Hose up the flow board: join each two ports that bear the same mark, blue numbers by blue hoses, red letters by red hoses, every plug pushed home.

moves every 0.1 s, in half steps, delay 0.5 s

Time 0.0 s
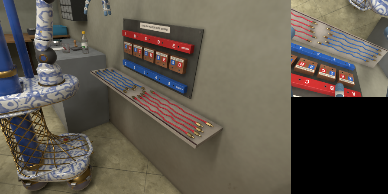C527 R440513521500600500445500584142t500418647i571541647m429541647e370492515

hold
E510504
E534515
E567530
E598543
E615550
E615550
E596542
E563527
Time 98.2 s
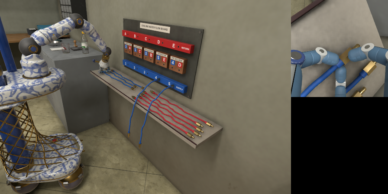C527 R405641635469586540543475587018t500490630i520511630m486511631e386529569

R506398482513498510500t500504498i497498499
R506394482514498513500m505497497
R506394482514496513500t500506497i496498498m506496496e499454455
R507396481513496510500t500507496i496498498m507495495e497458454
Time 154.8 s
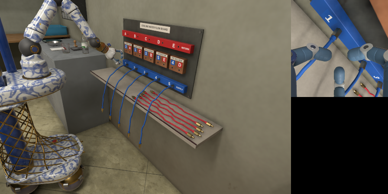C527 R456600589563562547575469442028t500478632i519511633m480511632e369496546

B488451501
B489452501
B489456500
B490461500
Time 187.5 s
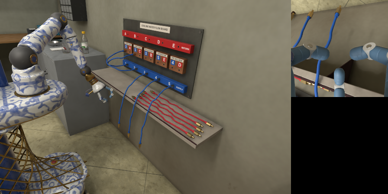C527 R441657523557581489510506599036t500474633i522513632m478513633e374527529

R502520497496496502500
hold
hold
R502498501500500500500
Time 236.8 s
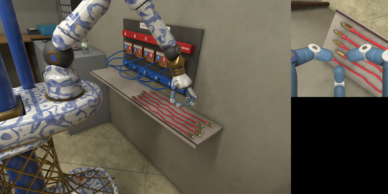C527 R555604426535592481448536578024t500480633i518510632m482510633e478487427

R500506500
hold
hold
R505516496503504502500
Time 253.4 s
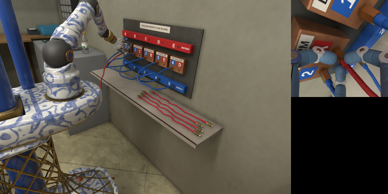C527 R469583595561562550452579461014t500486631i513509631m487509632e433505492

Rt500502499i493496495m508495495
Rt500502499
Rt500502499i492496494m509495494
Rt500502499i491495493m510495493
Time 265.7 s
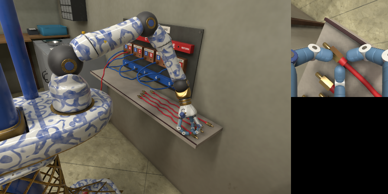C527 R566641422525586455449551569024t500480633i517509632m483511634e504520440

R503504499502504501500t500505500i496499501m504497500
R504506500502506501500
R503508502502504501500t500499500i496498500m504498500
R502512501i495497500m505498500
R500512500i498499500m505498500
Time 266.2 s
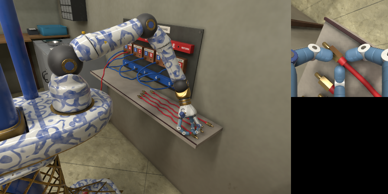C527 R566641422525586455449551569022t500481633i517508632m483510633e504520441

Ri499500499m501500499
Rt500503500i496499497m503500497
Ri495499497m504500497
hold
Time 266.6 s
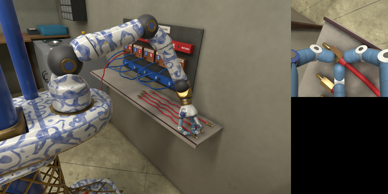C527 R566641422523586455451550571016t500482631i513507633m487507633e505521440

Rm503499498
hold
R500504500
R500500500
R498486499
R498468499498500499500i495498497m504499498
R498440496494498494500i495497496m505498497
R495418497492498491500i494497496m506498497
R494402499490496490500t500502499i493496495m506498496
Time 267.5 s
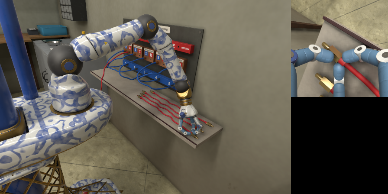C527 R566641422523586455451550571014t500482631i513506633m488506632e505521440

R495396497488496489500t500503499i492496495m507497496
R493394496485496489500t500503498i492496494m508497495
R492394498485498489500i491496493m509497494
R492394498486498488500t500503499i490495493m510497494
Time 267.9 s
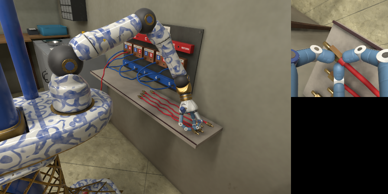C527 R566629422527584453452555569013t500483631i513506633m488506632e500512441

R493394496488498489500i489495492m510496493
R492396498489498491500
R491396499489500491500m511497493
R489396498489500491500
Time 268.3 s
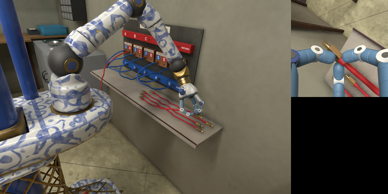C527 R565606421536576446455565562012t500485630i512506633m488505632e488498442

R489396498491500492500
R489394498491502495500i488496491m511497492
R487396499493502496500
R486396501495502497500
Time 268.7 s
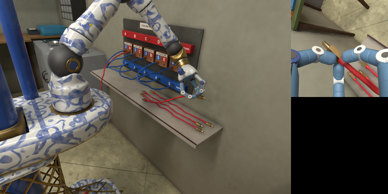C527 R563582420543568441459573555011t500486629i512506633m488505632e477486439

R486396501495504497500
R486396501495504497500t500500501m512498492
R485398503495504497500
R476400505
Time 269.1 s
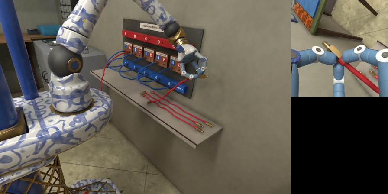C527 R561561420546563438463577551011t500486629i512506633m488505632e470479434

R463406508497500498500
R438430515498494499500
R415460523501488503500
R404488530502486504500t500502500i490495493m510495493
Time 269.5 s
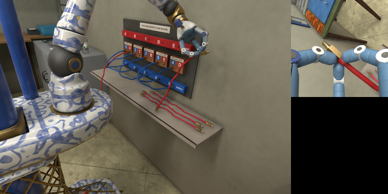C527 R558538420546560435466580549011t500486629i512506633m488505632e462472426

R403510536502484504500
R409522549502482504500
R418528561504482505500
R432532574504482505500
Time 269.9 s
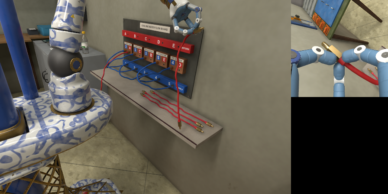C527 R545520424550559437464581547011t500486629i512506633m488506632e450466415

R440536583501482505500
R447538587500482504500
R451538589502482504500
R451536589502482504500
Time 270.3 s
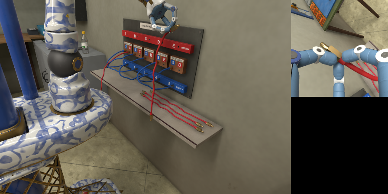C527 R527522432556561444458579544011t500487628i513506633m488505633e443464406

R452536588502482504500
R452536588502482504500
R452534588502482504500
R453534589503482502500e488516553
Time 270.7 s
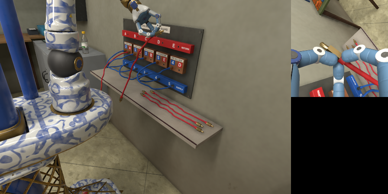C527 R513531453562563454449578537010t500488628i513505633m488505633e442464411

R452534588503480502500
R452534588502480504500t500498502i489497492
R453534586502482504500
R454536587501480503500
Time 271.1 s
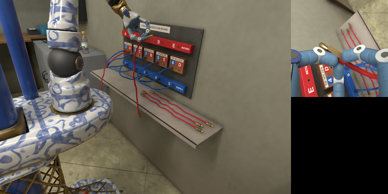C527 R502539472567565463443576530009t500489627i513505633m488505633e442467422

R457536586501478503500t500499502
R461536586502476504500
R467538585502474504500
R474540584502472504500
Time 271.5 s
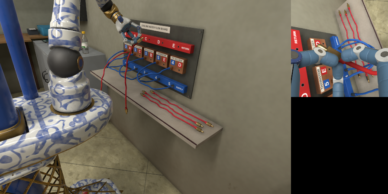C527 R491546492570566473438575523009t500489627i513504633m488504633e439472434

R482542582501470503500
R489544579501466503500
R493544579502464504500
R500544576502464504500
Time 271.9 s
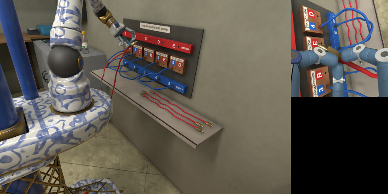C527 R482555511572568485433573512009t500489627i513504633m488504633e437478446

R506544573500462504500
R510544571500460504500
R512544567500460504500
R513544565501462503500
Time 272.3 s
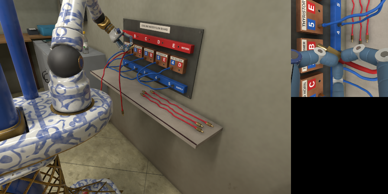C527 R479565530572570502431572496009t500489627i513504633m488504633e437485455

R515542566501462503500
R514540564500462504500
R514536556500466504500
R513526542501474503500
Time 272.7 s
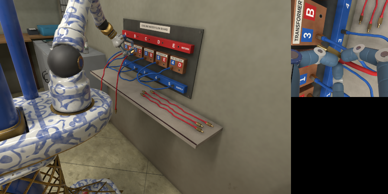C527 R479575546566572521432569476009t500489627i513504633m488504633e440491460

R509518528502482501500
R505506515502490501500t500502502i487496492m513496492
hold
Rt500502501
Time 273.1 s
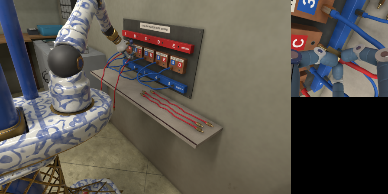C527 R481585560556574537439567458009t500489627i513504633m488504633e445498466

R503500499t500501501i486495491m514495491
Rt500501501i485495491
hold
R503500499t500501501i485496490
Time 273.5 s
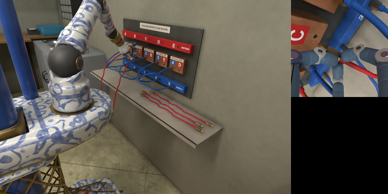C527 R482587564552574542442567453008t500490628i513504634m488504634e447500467

Ri484496490m515496490
Rt500501501
hold
Rm516496490
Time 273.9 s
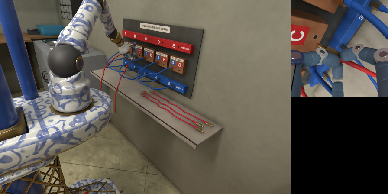C527 R482587564552574542442567453006t500492627i513502634m488503634e447500467

hold
Rt500500501i484496489
Rm516496489
R503504502499502502500t500501501
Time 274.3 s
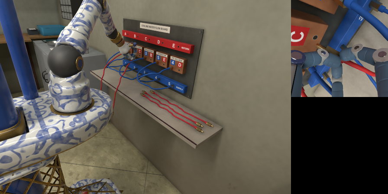C527 R482587564552574542442567453005t500493627i512502634m488502634e447500467

R508508507499504506500
R511510509498504508500
R513508510497502505500i483496489m517495489
R511506509498502503500
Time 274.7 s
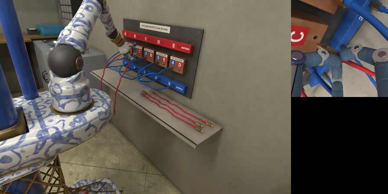C527 R482587564552574542442567453005t500494628i513502635m488502635e447500467

hold
hold
Rt500501500
hold
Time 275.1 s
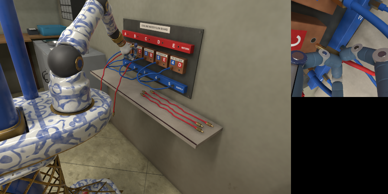C527 R484589566550577540439564453004t500495628i513501635m488502635e450503468

hold
R503500502i482496489
R506500506m518495488
R509500508500502500500
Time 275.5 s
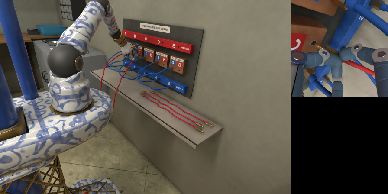C527 R485590566549578540438563454004t500495628i512501635m488502635e451504469

R509500508
R508496507503502499500
R503490502505502496500
R502484501508502491500
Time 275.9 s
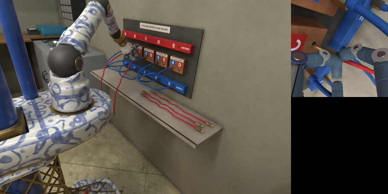C527 R485590567549578540438563454003t500496627i512501635m488502635e451504469

R502478501510502487500t500501500i482495487
R502478501512502484500m518493487
R503476502513500482500i481494486
R507478504512500484500i481493486m518491486
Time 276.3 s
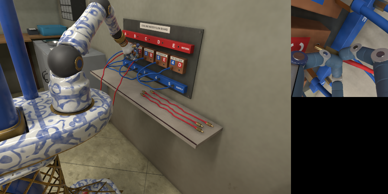C527 R486589568550577540438564455003t500496628i512501636m488502636e451505469

R509482505510500487500
R510486506508500491500i481491486
hold
hold
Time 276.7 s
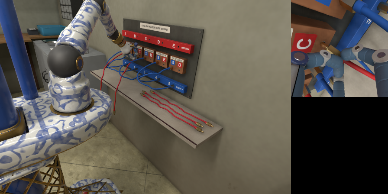C527 R485586567557568546445573461003t500497628i512505637m489505637e445502468

R502502501500500500500
hold
R505498503
hold
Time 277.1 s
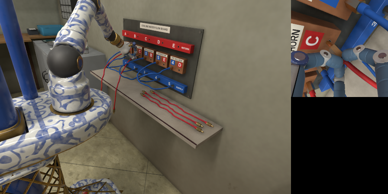C527 R485584567561562549449578464004t500497628i512506637m489506637e441501468

hold
hold
hold
hold
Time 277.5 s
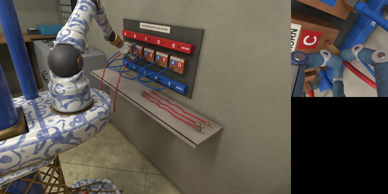C527 R485585567561563549449578464002t500497628i512503636m489503637e441501468

hold
hold
hold
hold
